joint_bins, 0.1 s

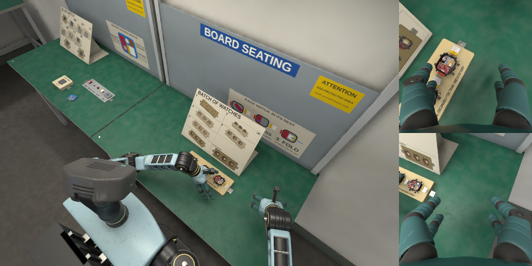R joints 73 92 -70 122 -92 58 -83, 482 -327 985, 52 25 -82, 43 -91 -1, 87, tips 19 -52 131, 19 52 131, -19 52 131, -19 -52 131. L joints 35 14 -52 112 -141 84 -87, 432 -78 885, 27 -50 -82, -88 -47 0, 112, tips 19 66 131, 19 -66 131, -19 -65 131, -19 66 131. Torso joints 661. Base. Camera 63 -309 1891, 46 38 -81, 64 -77 0

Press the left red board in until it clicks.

128 128 128 128 128 128 128 199 128 128 128 128 128 128 128 128 128 128 128 128 128 126 125 124 126 125 128 255 128 128 128 128 128 128 128 128 128 128 128 128 128 128 128 128
